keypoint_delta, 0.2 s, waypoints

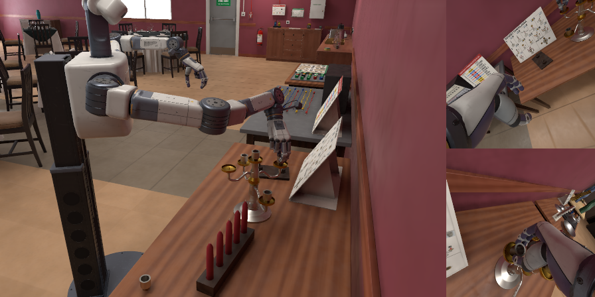R 226 533 1152, 0 100 0, 20 0 -98, 23, tips 15 27 124, 23 65 125, 6 65 125, -10 43 56, -22 41 51. L -134 396 1698, 0 100 0, -97 0 24, 55, tips 15 -12 125, 24 -82 125, 6 -82 126, -10 -40 66, -21 -39 59. Base. Camera 769, 1 40 92, 100 -2 0

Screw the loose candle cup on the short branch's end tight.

R500500498477499499523500505t500495500i500505500m500504500r500500500l501499501 L500500500495500501504500499t500500500r500500500l500500499 B500500500
